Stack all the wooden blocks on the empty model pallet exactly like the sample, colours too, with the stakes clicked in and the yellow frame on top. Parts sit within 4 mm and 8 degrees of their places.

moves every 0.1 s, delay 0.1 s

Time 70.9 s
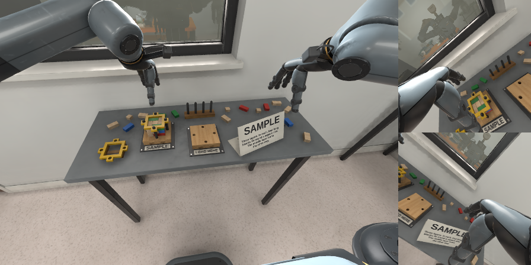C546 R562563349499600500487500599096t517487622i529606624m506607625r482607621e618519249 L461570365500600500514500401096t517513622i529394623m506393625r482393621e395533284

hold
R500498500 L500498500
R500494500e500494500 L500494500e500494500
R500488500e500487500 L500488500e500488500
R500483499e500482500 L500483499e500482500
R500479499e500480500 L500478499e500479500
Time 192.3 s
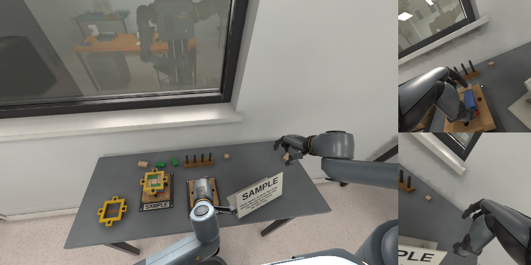C546 R585631344500600501488499599041t517507624i527585625m506544575r487540566e623532253 L508662319517595528528522407036t517490624i527418625m506456574r487460567e431625235

R475505515500505500500t500501500 L499488499i500498500
R466509521500506500500t500507500i500494500m500500499r500500499 L497479503499501500500
R460513525500506500500t500499500i500499500m500500501r500500501 L492472508498501501500
R457516527500506500500t500504500i500495500m500500499r500500499 L480469517498501502500e491497511
R454519527500506500500t499498500i500503500m500500501r500500501 L467468524497501502500e484495515
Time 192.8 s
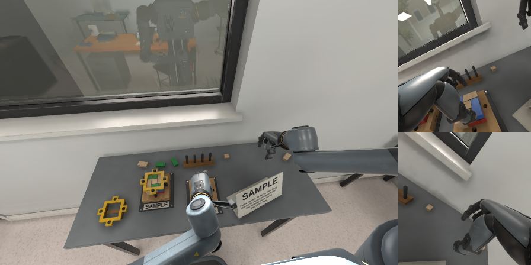C546 R568636354500600500498500600035t517511624i527580625m506543575r487540566e620535271 L506652321517595526526521406041t517493623i527415625m506456574r487460567e430625235

R455522527500506499500 L458472527497502502500e479493513
R457525526501505499500t500499500 L453476527497502502500e476492511
R460530523501505500500 L450479525497501502500e474490508
R465535520500505500500 L447481521497501503500e472488505
R474536516500505500500 L446484517497501503500e471487501
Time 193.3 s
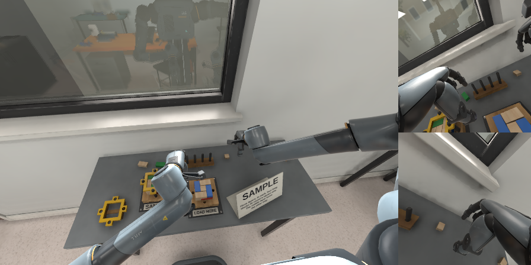C546 R545650368500600500508500600036t517510624i527582625m506544575r487540567e605547298 L481638334514597520523516404041t517493623i527415625m506456574r487460567e419621241

R481535511501504500500 L445485514497501502500e470486498
R489530506 L444487510497501502500e470484494
R495525503501501500500 L442488506497501503500
R499516501 L442489502497501503500
R501509500 L442491498497502503500
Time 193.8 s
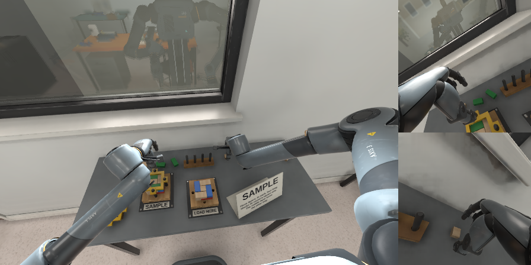C546 R537667372500600500513500599036t517510624i527583625m506544575r487540567e593561307 L450631340510599513520511403041t517493623i527415625m506456574r487460567e403613239

R501504499 L442493493497502503500
R500502499 L442494489497501502500
R500500500 L443495486497501502500
L444496483497501503500
L446498478497501503500
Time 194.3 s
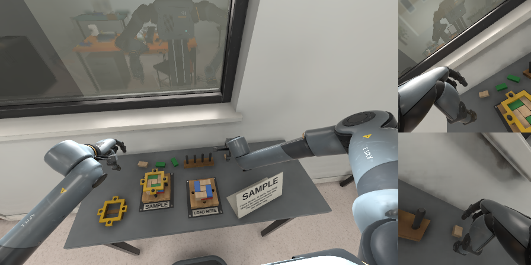C546 R537668373500600500514500599036t517510624i527583625m506544575r487540567e593563307 L421627336507599508517507402041t517493623i527415625m506456574r487460567e389601226

L448500475497501503500
L454501475497501503500
L461503476497501503500
L470506480
L477507484498500502500
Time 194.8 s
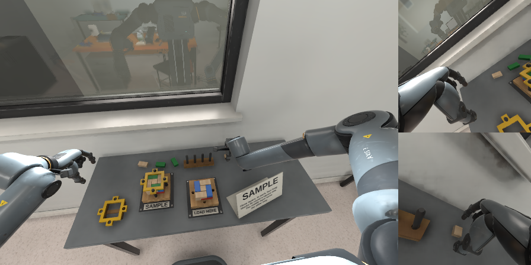C546 R537668373500600500513500599036t517510624i527583625m506544575r487540567e593563308 L393628322502600502514502401041t517493623i527415625m506456574r487460567e384590209

L487507490498500502500
L494506495
L498504498
L499502499499501500500
hold
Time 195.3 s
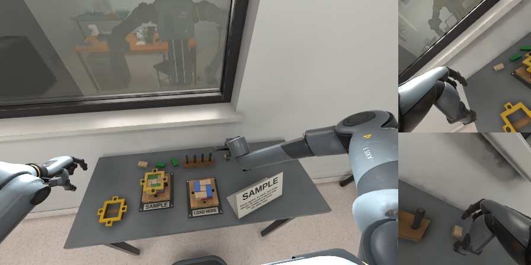C546 R537668373500600500514500599036t517510624i527583625m506544575r487540567e593563307 L388631317500600500513500401041t517493623i527415625m506456574r487460567e385589204

hold
hold
R501505501t500506500i500495500
R502509502t500511500i499489500
R502512502t500512500i499488500
R502512502t500510500i499487500e495505502
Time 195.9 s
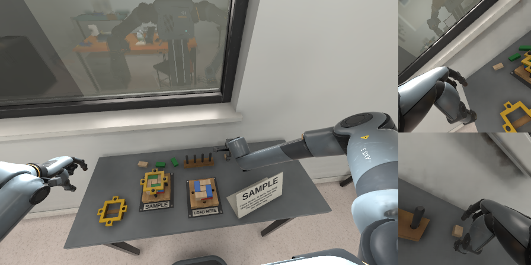C546 R537670373500600500513500599029t517515624i526578625m506544575r487540567e592564308 L388631317500600500513500401041t517493623i527415625m506456574r487460567e385588204

R501510501t500509500i499487500e494504502 Le498497500
R500506501500501500500t500509500i499493500e498504500
Rt500501499i500497499e499503500
Rt501504498i500493497m500500499r500500499
Rt501508498i499487496m500500497r500500497
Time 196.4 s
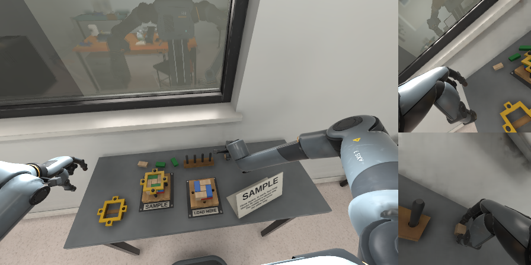C546 R538674374500600500514500599010t517527624i525564626m506544575r487540567e590567308 L388631317500600500513500401041t517493623i527415625m506456574r487460567e384587204

Rt502512497i499486496
Ri499488496m500500497r500500497
R500500500t502514497i499488496m500500497r500500497
Rm500500497r500500497
Rm500500497r500500497
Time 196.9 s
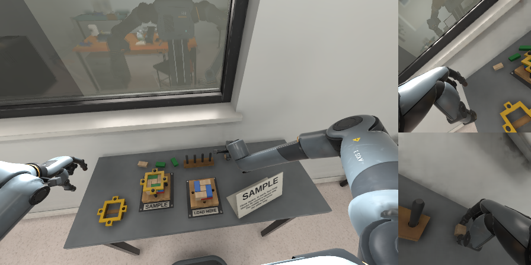C546 R538674374500600500514500599009t516527623i525561625m506544571r487540563e590567308 L388631317500600500513500401041t517493623i527415625m506456574r487460567e384587204

hold
R500495500t503513497m500500497r500500497
R500489499
R499479498m500500497r500501498
R496471494
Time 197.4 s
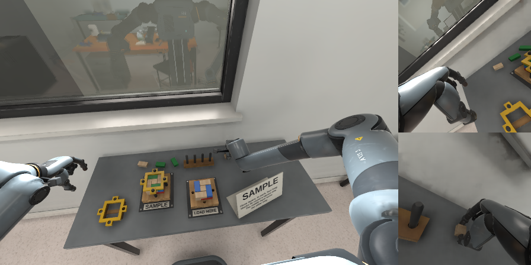C546 R538672374500600500514500599009t515527623i525561625m506544567r487540559e591565308 L388631317500600500513500401041t517493623i527415625m506456574r487460567e384587204

R489466484e510476497
R481465472t504513497m500501498r500501499e507476498
R474469462
R471475457
R470481454499499500500 L500500500
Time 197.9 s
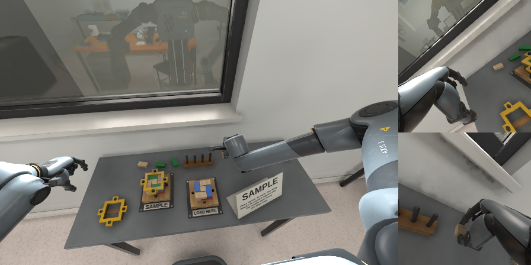C546 R530656362500600500514500599009t516527623i525561625m506545564r487542557e596555306 L388631317500600500513500401041t517493623i527415625m506456574r487460567e384588204

R468485453e492498506
R468490452
R469494453
R471498457
R475502462500499499500e478514511
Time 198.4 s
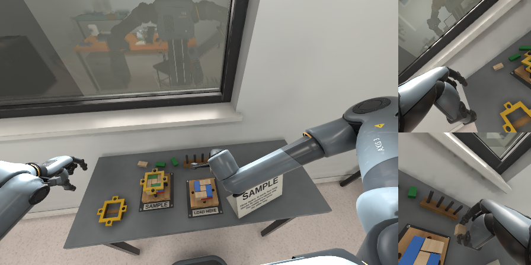C546 R514647337499600500513500599010t516527623i525561625m506545563r487542557e592556309 L388630318500600500513500401041t517493623i527415625m506456574r487460567e384587204

R481507470
R486510479
R492510488499500500500
R497508495
R500505499
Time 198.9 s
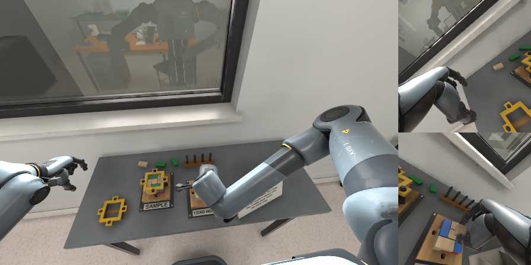C546 R504651322500600500513500599010t516527623i525561625m506545563r487542557e583564313 L388631318500600500513500401041t517493623i527415625m506456574r487460567e384587204

hold
hold
hold
hold
R500504501
R500508502
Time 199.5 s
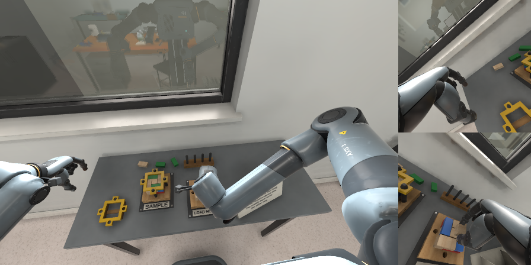C546 R504652322500600500513500599010t516527623i525561625m506545563r487542557e582565313 L388631318500600500513500401041t517493623i527415625m506456574r487460567e384587204

R500510501
R500509501
R500508500
R500506500e497501501
R501504500
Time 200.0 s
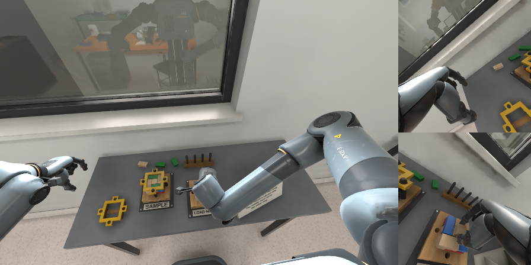C546 R504657323500600500513500599010t516527623i525561625m506545563r487542557e581567313 L388631318500600500513500401041t517493623i527415625m506456574r487460567e384587204

R500503500
R500502500
R500501500
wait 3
R500501500t502507499i499494498
Rt500501500i500499500
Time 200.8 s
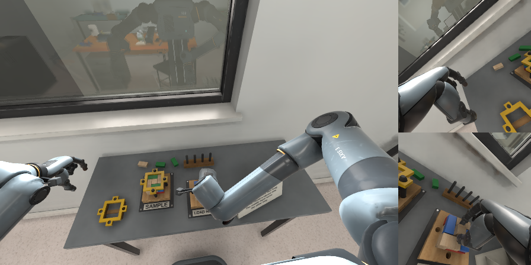C546 R504659323500600500513500599010t516527623i525561625m506545563r487542557e581568313 L388631318500600500513500401041t517493623i527415625m506456574r487460567e384587204

Rt500499500i500501500
Rt500499500i500502500
Rt500498500i500502500
Rt500497500i500502500
R501499500t501492500i501510500m500499504r500499504
R500496500t501487500i502515500m500500506r500498506
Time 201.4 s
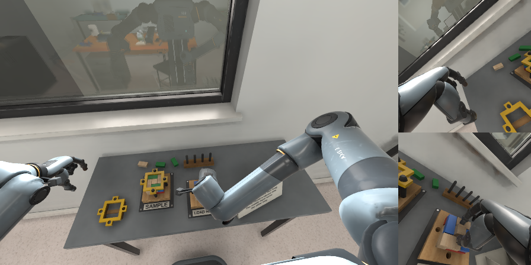C546 R504659323500600500513500599014t516524624i525564625m506545563r487542557e581568313 L388631318500600500513500401041t517493623i527415625m506456574r487460567e384587204

R500490500t501484500i502518500m500500506r500498506
R499484501t500483500i502517500m500500506r500499505
R492480507501496498500t500483500i502517500m500500505r500500504
R483480516501492497500t500490500m500500504e489483508
R472487527500489495500e478485511
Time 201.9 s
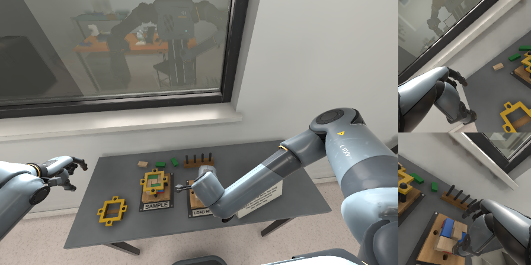C546 R504654323500600500512500599044t517505624i527586625m506544571r487540564e581565313 L388631318500600500513500401041t517493623i527415625m506456574r487460567e384587204

R463494537500487495500r500500501e468489512
R459501541501487495500m500500501
R457506543502487495500
R459513542502487495500
R460518541502487496500e458509502
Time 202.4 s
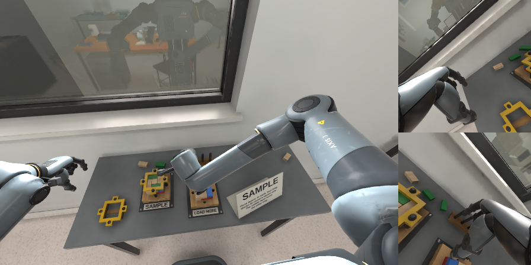C546 R484651343511599503488499599056t517497624i528595625m506544575r487540567e564561319 L388631317500600500513500401041t517493623i527415625m506456574r487460567e384587204

R464522536503487497500
R470525530503489497500
R480527520502492498500
R488525512502494499500
R496518506502496499500
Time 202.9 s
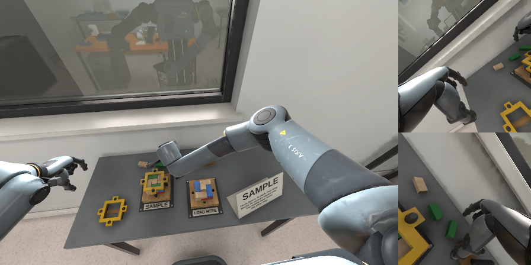C546 R466662361517598508467498594056t517497624i528595625m506544575r487540567e545569317 L388631317500600500513500401041t517493623i527415625m506456574r487460567e384587204

R500511502501497500500
R500507500
hold
hold
R501500500
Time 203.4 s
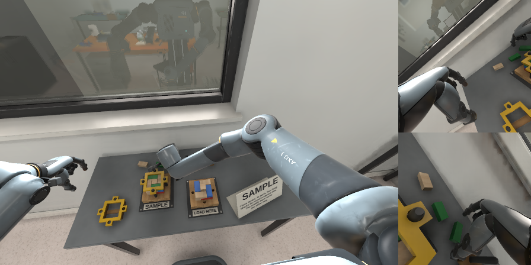C546 R465668363518598511463497593056t517497624i528595625m506544575r487540567e542573316 L388631318500600500513500401041t517493623i527415625m506456574r487460567e384587204

hold
hold
hold
R501504501t500505500i500496500e496500500
R502509503t500510500i499490500
R503511504t500511500i499489500
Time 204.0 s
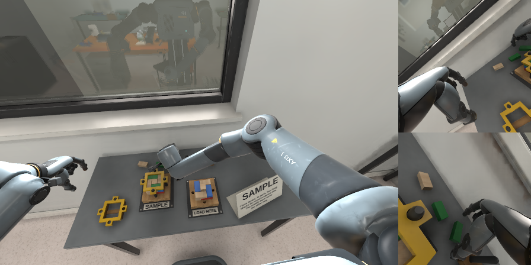C546 R465669363517598511463497593054t517498624i528594625m506544575r487540567e541573316 L388631318500600500513500401041t517493623i527415625m506456574r487460567e384587204

R504511503t500510500i499490500
R503509502t500510500i499490500
R501506501t500509500i499489500
R500503501t500508500i500495500
R500501500t500497500
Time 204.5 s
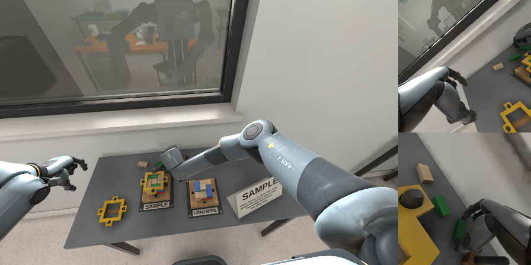C546 R466674364517598511463497593030t517514624i526577625m506544575r487540567e540577314 L388631317500600500513500401041t517493623i527415625m506456574r487460567e384587204

Rt501501500i500495499m500500499r500500499
Rt501506499i499489498m500500497r500500497
Rt501511498i499487497
Ri499489498m500500497r500500497
Rt501515498i499487498m500500497r500500497
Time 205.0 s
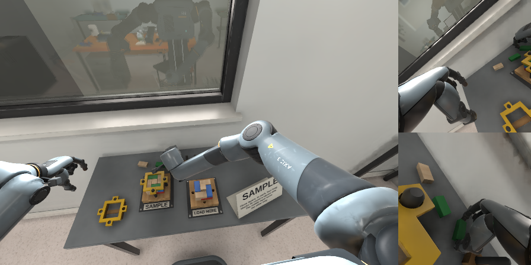C546 R466674364517598511463496593029t516514624i526574625m506544572r487540564e540577314 L388631317500600500513500401041t517493623i527415625m506456574r487460567e384587204

Rm500500497r500500497
R500499500m500500497r500500497
R500495500t503514498i499486497m500500497r500500497
R500488500501499500500
R501479498501496500500m500500497r500501498
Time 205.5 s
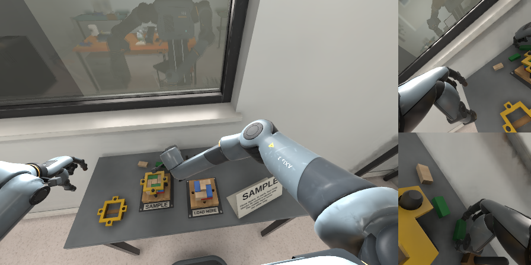C546 R466673364517598511463496593028t516515623i526574625m506544567r487540559e541576315 L388631317500600500513500401041t517493623i527415625m506456574r487460567e384587204

R504471496500492500500e515473511
R512465489499486500500t503513499m500500497r500501498
R519464480499480499500
R525469473499476500500
R530474468499474500500t502514498m500501499r500502499
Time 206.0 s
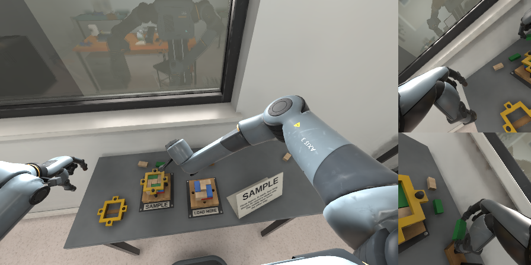C546 R472656358515598516441496580028t517514623i526574625m506544564r487541557e554562320 L388631317500600500513500401041t517493623i527415625m506456574r487460567e384587204

R532481465499473500500e548473494
R532486465499472500500e546475491
R532491466499473500500
R532495466499473500500
R530501469499475500500
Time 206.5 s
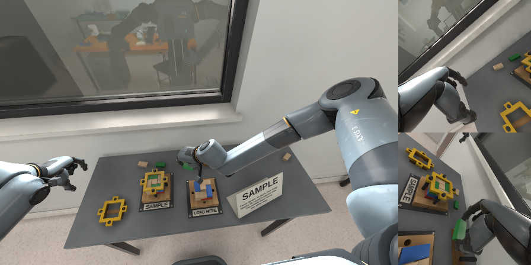C546 R489648341505598521409496542029t516514623i526574625m506545563r486543556e579549316 L388631318500600500513500401041t517493623i527415625m506456574r487460567e384587204

R525505475499477500500
R518509482499482499500
R513511488499486499500
R507510494499490500500
R503507498499494500500
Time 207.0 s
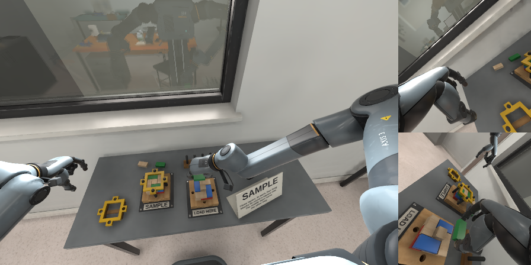C546 R499651330498598522400496508029t516514623i526574625m506545563r486543556e593548309 L388631318500600500513500401041t517493623i527415625m506456574r487460567e384587204

R501504499
hold
hold
hold
hold
R499504500
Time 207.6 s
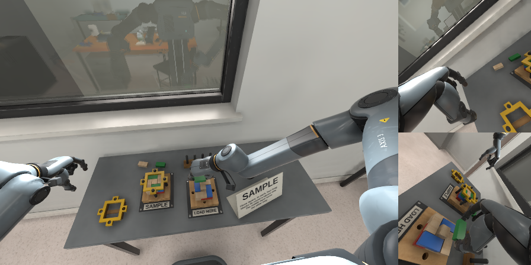C546 R499652330498598521400497505029t516514623i526574625m506545563r486543556e593550309 L388631318500600500513500401041t517493623i527415625m506456574r487460567e384587204

R499508500500501500500
R499510500
R500509500
R500508499
R500506498
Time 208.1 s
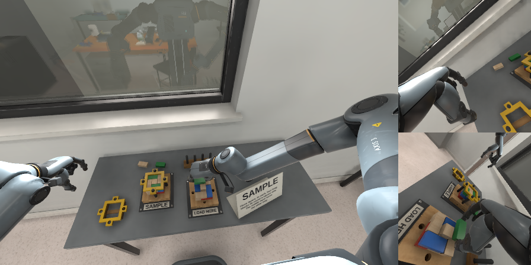C546 R499657330498598521400497506029t516514623i526574625m506545563r486543556e592554309 L388631317500600500513500401041t517493623i527415625m506456574r487460567e384587204

R501505498
R501503499
R500502500
hold
hold
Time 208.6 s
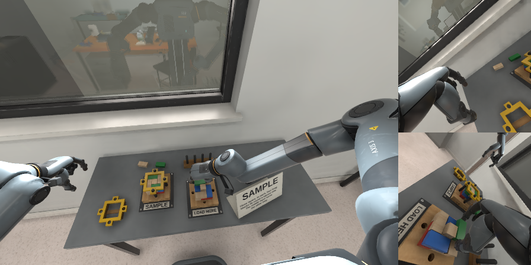C546 R499659329498598521400496506029t516514623i526574625m506545563r486543556e593556308 L388631318500600500513500401041t517493623i527415625m506456574r487460567e384587204

R500500499
hold
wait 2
R500501500t501507500i499493499
Rt500501500i500499500
R500501500t500499500i500501500
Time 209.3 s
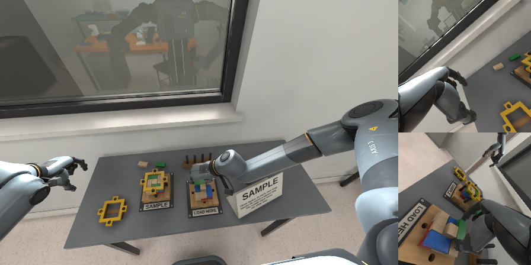C546 R499659329498598521400496506030t516514624i526574625m506545563r486543556e593557308 L388631318500600500513500401041t517493623i527415625m506456574r487460567e384587204

Rt500499500i500502500
Rt500498500i500502500
R500499500t500497500i500503500
R500498500t501493500i501509500m500499504r500498504
R500496500t501488500i502514500m500498507r500499505
R500490500t501487500i502516500m500499508r500499505
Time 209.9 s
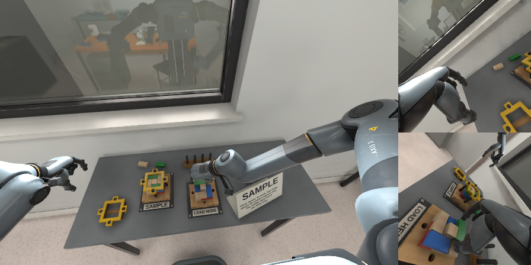C546 R499659329498598521400496506036t516509624i526579625m506545564r486543557e593556308 L388631317500600500513500401041t517493623i527415625m506456574r487460567e384587204

R501484501500502500500t500492500m500500507r500499506
R506484503499510500500m500500505
R515486505498518500500m500500503r500499504e511486493
R527488509498524500500
R537491514498527500500
